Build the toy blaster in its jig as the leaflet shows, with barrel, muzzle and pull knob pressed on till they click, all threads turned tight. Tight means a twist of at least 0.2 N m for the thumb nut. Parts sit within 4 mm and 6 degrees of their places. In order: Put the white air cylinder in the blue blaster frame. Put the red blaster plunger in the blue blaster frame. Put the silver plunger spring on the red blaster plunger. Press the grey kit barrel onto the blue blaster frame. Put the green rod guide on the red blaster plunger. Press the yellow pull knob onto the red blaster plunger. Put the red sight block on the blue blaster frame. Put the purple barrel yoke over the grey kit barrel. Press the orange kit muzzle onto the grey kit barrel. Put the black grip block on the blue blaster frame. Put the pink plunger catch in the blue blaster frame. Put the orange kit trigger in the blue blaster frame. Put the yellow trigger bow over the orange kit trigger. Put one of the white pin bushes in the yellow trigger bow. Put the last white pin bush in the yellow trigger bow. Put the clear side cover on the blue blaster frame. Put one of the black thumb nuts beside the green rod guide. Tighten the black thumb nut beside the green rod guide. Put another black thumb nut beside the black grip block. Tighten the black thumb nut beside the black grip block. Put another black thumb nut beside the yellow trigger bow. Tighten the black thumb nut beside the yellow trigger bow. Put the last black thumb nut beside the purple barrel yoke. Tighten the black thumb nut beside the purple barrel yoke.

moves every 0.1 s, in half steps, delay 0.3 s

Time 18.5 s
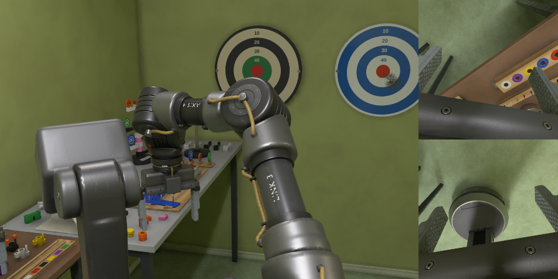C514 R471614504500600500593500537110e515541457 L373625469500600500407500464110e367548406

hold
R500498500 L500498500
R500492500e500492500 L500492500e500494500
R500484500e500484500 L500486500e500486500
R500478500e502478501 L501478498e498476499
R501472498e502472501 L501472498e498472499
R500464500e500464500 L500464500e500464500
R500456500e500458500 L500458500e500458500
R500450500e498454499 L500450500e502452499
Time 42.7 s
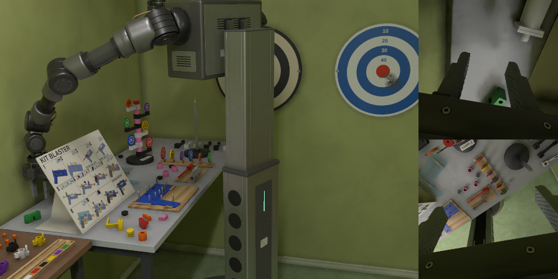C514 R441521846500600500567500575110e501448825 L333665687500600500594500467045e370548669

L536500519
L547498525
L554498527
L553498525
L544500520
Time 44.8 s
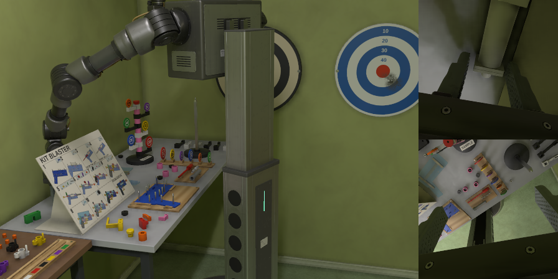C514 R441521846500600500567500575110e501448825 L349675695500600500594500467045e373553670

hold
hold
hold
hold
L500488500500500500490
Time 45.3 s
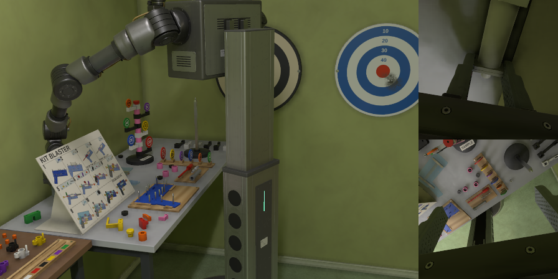C514 R441521846500600500567500575110e501448825 L349675695500600500594500467033e373553670

L502476501
L501462504
L500454506
L499456516
L499462531
L499468546
L498474556
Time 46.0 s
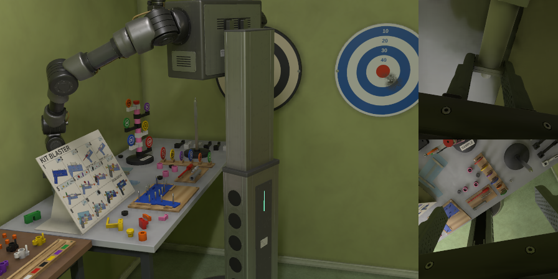C514 R441521846500600500567500575110e501448825 L349667696500600500594500467033e369546666

L496476560
L497476558
L498480548499500502500
L500486534
L504492526
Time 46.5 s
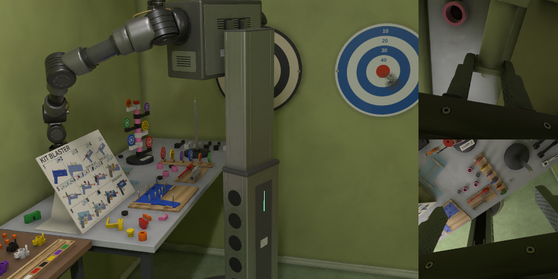C514 R441521846500600500567500575110e501448825 L348661707500600500594500467033e368543672

L511492533
L523490555500502500500e504494543
L534484581500504500500
L547480606
L552478616500504500500
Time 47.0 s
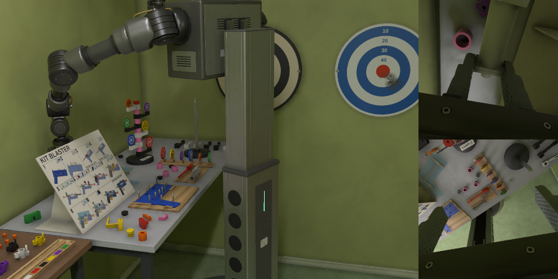C514 R441521846500600500567500575110e501448825 L349657716499600500594501467033e368542679

L559480616500508500500
L562484607
L558490583500488500500
L551496558500464500500
L541500531500438500500
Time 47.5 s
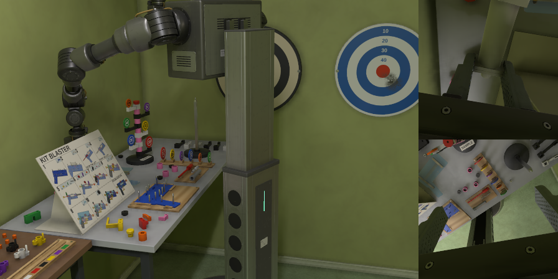C514 R441521846500600500567500575110e501448825 L362652745500600500593500462033e374541703

L535502517500422500500
L528500511502416501500
L529500509502414501500
L528500511500414500500
L530502511500412500500
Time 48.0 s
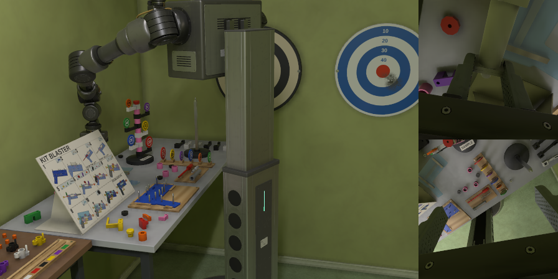C514 R441521846500600500567500575110e501448825 L373652756500600499600501507033e379546708

L528500513500412500500
L528500511500412500500
L528500511500414500500
L530500511500414500500
L533500510500414500500
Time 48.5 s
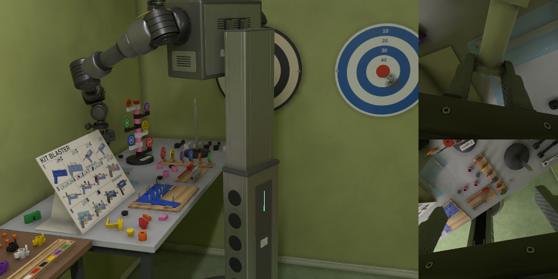C514 R441521846500600500567500575110e501448825 L381652759500600500566501575033e382552707

L536500511502414501500
L551500509500416500500
L572500510500420500500
L596500506500424500500e526528510
L613500501500426500500e522516517
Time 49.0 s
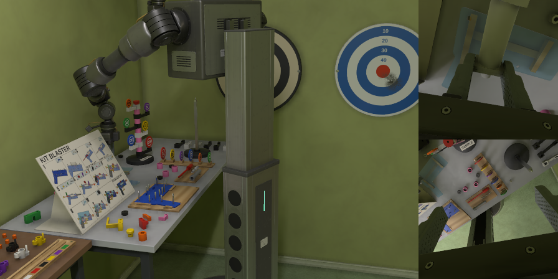C514 R441521846500600500567500575110e501448825 L389652762500600500496500600033e386559706

L612498482500430500500e512508514
L606498461500430500500e505504506
L591500429500432500500e491496489
L579502407501434498500e481488482
L569506389499438498500e477482480
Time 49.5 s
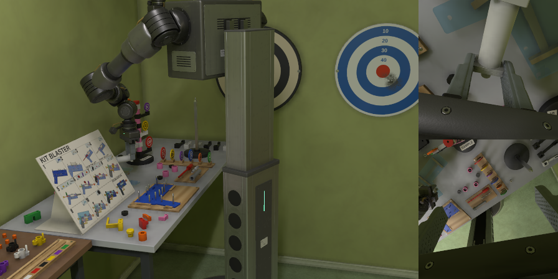C514 R441521846500600500567500575110e501448825 L414651761499600500436499577033e390564709

L566510386499446498500e483494480
L562524387498464499500e498520466
L559540397498480499500e513544452
L541550427
L520550462e517542457
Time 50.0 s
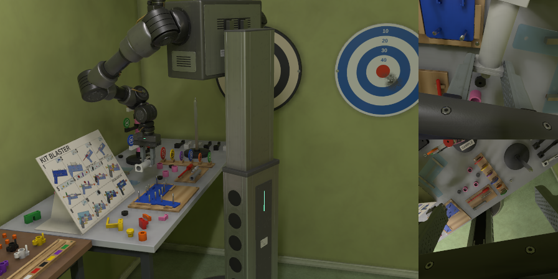C514 R441521846500600500567500575110e501448825 L432652740499600501407499538033e387562705

L504532487
L499514496500498500500
hold
hold
hold
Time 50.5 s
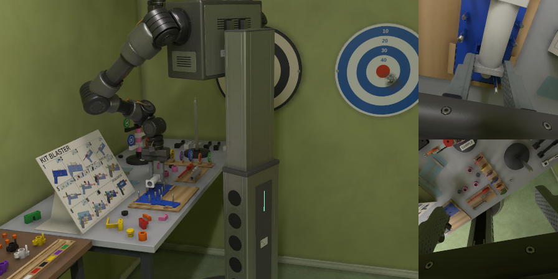C514 R441521846500600500567500575110e501448825 L441663724500600500404500530033e391572694

hold
L500506500
L502514501498500499500
L502526501
L500532500
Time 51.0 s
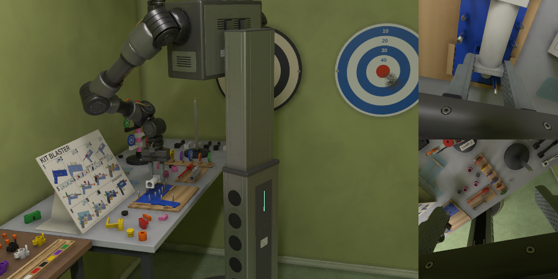C514 R441521846500600500567500575110e501448825 L441663724500600500404500529033e391572694

L501532498
L499528498
L498516499
hold
hold
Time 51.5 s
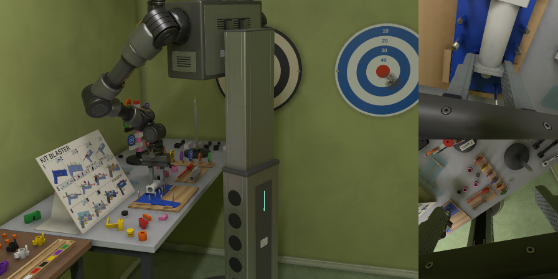C514 R441521846500600500567500575110e501448825 L441670724500600499404500529033e393575693

hold
L502500501499500502510
L502500501499500502505
L500502500500500500500
hold
L501488498
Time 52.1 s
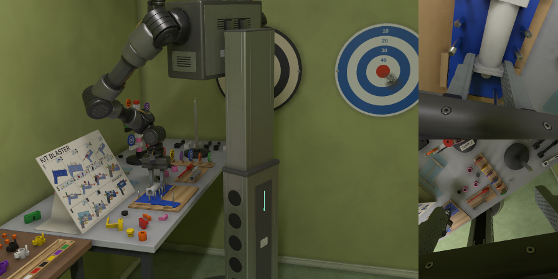C514 R441521846500600500567500575110e501448825 L441672724499600499404500529033e393575693

L502466501
L500448500
L500444500
L499448504500498500500e487476523
L501456509500494500500e489474530
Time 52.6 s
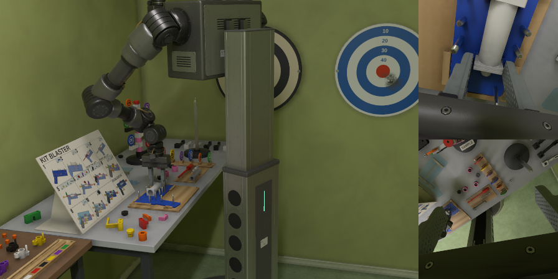C514 R441521846500600500567500575110e501448825 L441669724500600499404500529038e393575693

L501450517500490500500e485458550
L501434525501484498500e481432576
L501432525500484500500e481420584
L500444521500486500500e487436563
L501466511500490500500e495466530
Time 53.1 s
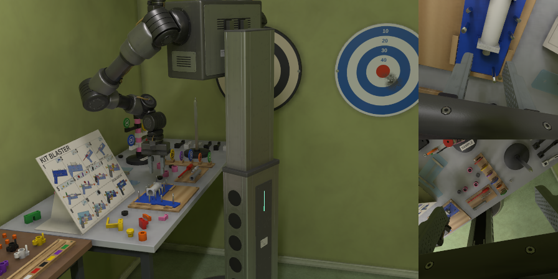C514 R441521846500600500567500575110e501448825 L441654726500600500403500524038e388564704

Le497486510
hold
hold
hold
B499500496
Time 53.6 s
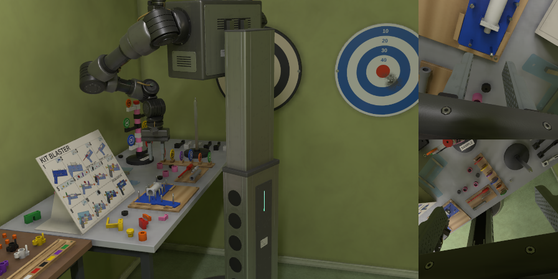C514 R441521846500600500567500575110e501448825 L441644730500600500401500515038e386555712

B497500483
B495500465
R506498500 L504498501 B492500448
R511498503 L505498504 B490501438
L505498504500502500500 B489501432
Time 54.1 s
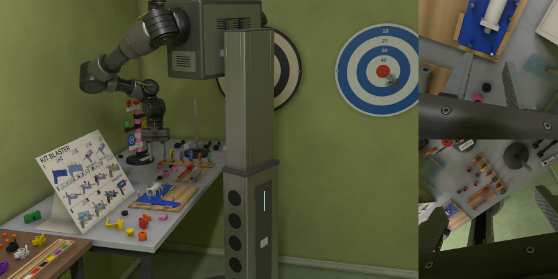C514 R445521848500600500569500573110e508448825 L442644731500600500402500518038e387555717

B489501432
B490501439
B492500453
R493500496 B495500469
R492500498 B498500486
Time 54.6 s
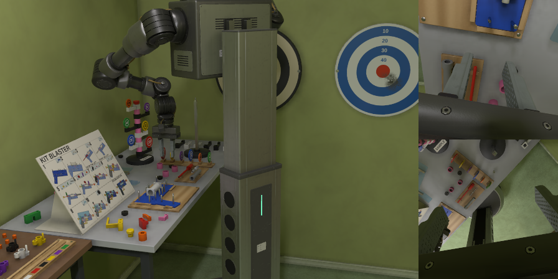C514 R484521856500600500583500555110e539448819 L454644743500600500408500540038e397555742

R492502500 L496502499500498500500
R493502502
L498500499
hold
hold
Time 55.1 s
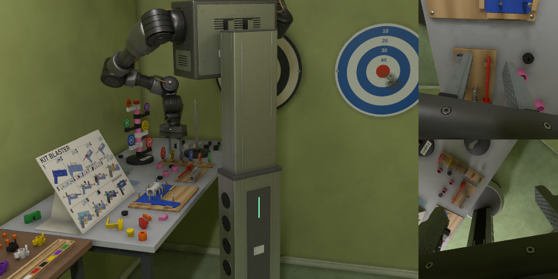C514 R496521856500600500587500549110e546448816 L458644746500600500412500547038e400555748

R502498499
hold
hold
hold
hold
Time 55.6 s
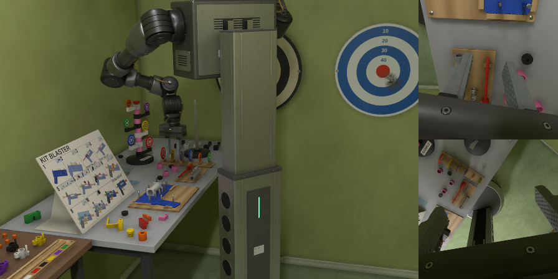C514 R496521856500600500587500549110e546448816 L458644746500600500411500546038e400555748

L504508507500498500481
L507520519500494500500
L511538539500486500500
L515556555500482500500
L517568560500480500500
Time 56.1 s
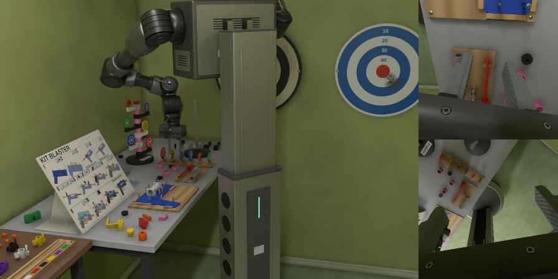C514 R496521856500600500587500549110e546448816 L458645747500600500411500546034e401556747

L517572555500482500500
L512562537502488501500
L504548516e518520495
L499526502
L500510500
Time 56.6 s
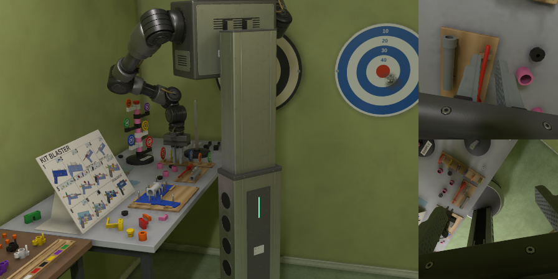C514 R496521856500600500587500549110e546448816 L462661760500600499405500531019e409564747

hold
hold
L501510498
L499524498501500498500
L499534496
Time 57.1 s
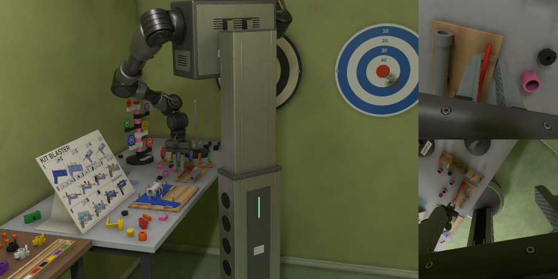C514 R496521856500600500587500549110e546448816 L462665761500600500405500531019e410565747

L499536498
L500530500
L500522500
L502512499
hold
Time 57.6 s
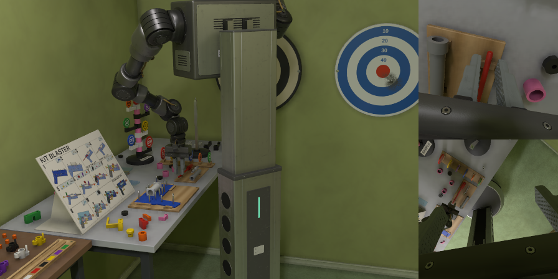C514 R496521856500600500587500549110e546448816 L462672761500600500405500531019e412569744

L500502500500500500481
hold
hold
hold
hold
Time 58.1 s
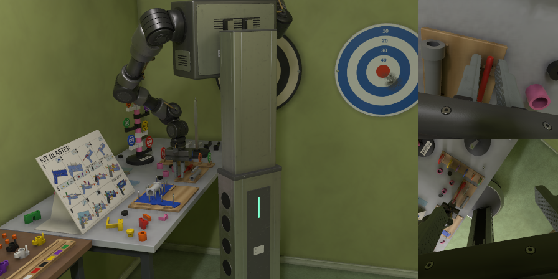C514 R496521856500600500587500549110e546448816 L462674761500600500405500531019e413570744

hold
L499470496
L495442484e470470508
L475438451e449470491
L458458410e434484463
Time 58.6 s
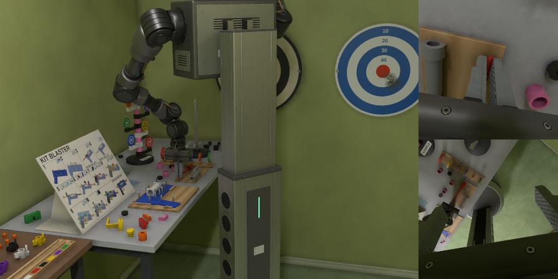C514 R496521856500600500587500549110e546448816 L462673760500600500405500531006e412569744

L449472386498498499500
L447476379
L447478377
L447478377e431490416
L448476382
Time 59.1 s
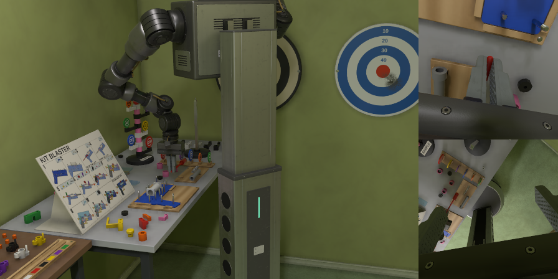C514 R496521856500600500587500549110e546448816 L454662742500600500405500530006e399565738

L448476382
L449478380e432484354
L448478382e437474330
L452480389500498500500
L458480404
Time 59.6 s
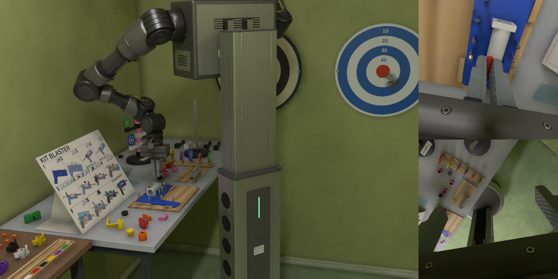C514 R496521856500600500587500549110e546448816 L439655709500600500405500530006e377562706

L470486432
L481490459
L492496485
L497498497
hold
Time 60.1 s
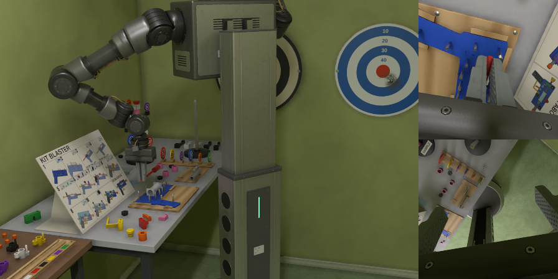C514 R496520856500600500587500549110e546448816 L430652687500600500404500529006e369553675

hold
L498506487
L494514471
L488526450
L482534436
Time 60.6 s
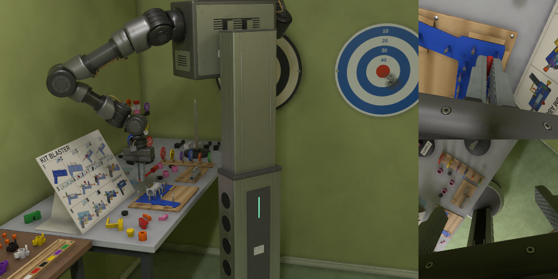C514 R496521856500600500587500549110e546448816 L429652686500600499404501529006e369551670

L477538426
L476538428502500501500e515496444
L482546442
L488552459
L495550482
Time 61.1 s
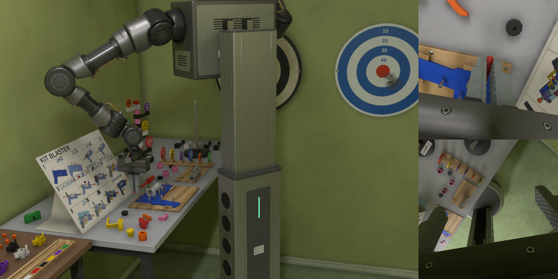C514 R496521856500600500587500549110e546448816 L425660670500600500404500529006e372550656

L497542495
L504526507
L504510514
L505500518
L505498518
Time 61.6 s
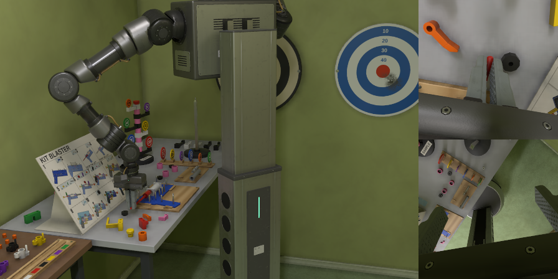C514 R496521856500600500587500549110e546448816 L423671665500600500404500529006e375556656

L507500517
L507500519
L505500516
hold
L503500509
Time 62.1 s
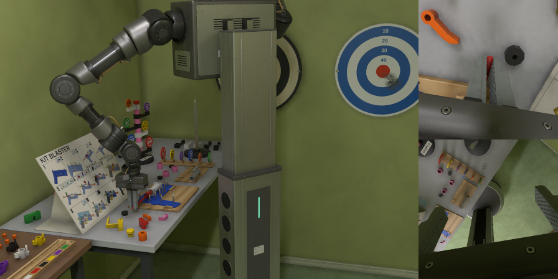C514 R496520856500600500587500549110e546448816 L424671668500600500404500529006e375557657

hold
L503500509
L507500519
L509500532
L514500544
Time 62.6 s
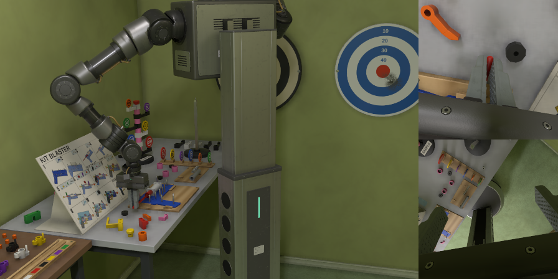C514 R496520856500600500587500549110e546448816 L424671669500600500404500529006e375557658

L515500553
L517500555
L517500555
L515500546
L512500537e503512530
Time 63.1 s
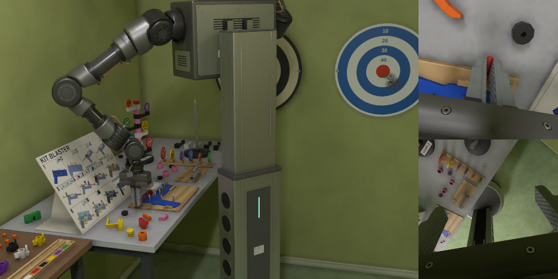C514 R496520856500600500587500549110e546448816 L427671676500600500404500529006e375559662

L510500530
L507500525
hold
hold
L503500505
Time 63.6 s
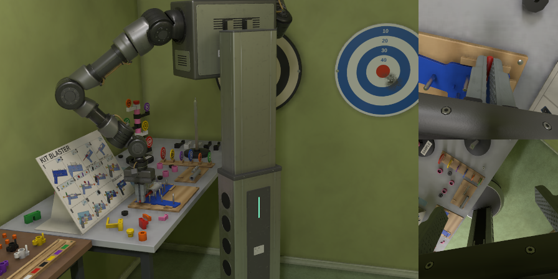C514 R496520856500600500587500549110e546448816 L429671684500600500404500529006e376562668

L500500500502500501510
L500500500500500500509
L500498500500500500500
hold
L501496498
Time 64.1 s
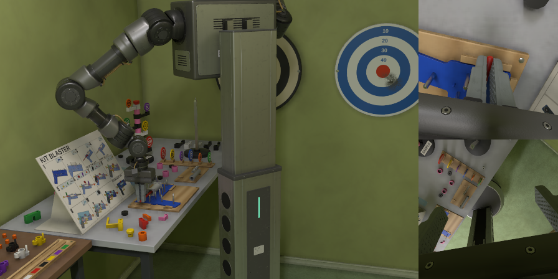C514 R496521856500600500587500549110e546448816 L429672685500600500404500529015e376563669

L501480498
L500458500
L500446500
L499448502500500500511
L505462510
